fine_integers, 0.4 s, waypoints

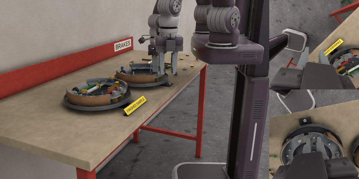R 327 57 935, 0 1 -100, 40 92 0, 18. L 292 384 1013, 1 0 -100, 99 13 1, 32. Base. Camera 345 1343 1269, 7 -94 -32, -100 -6 -2
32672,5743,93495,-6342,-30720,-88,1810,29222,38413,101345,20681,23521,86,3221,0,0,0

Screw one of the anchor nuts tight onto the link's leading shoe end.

32617,5712,92600,-6338,-30727,-79,0,29179,38406,101359,20686,23525,109,3221,44,-20,-2
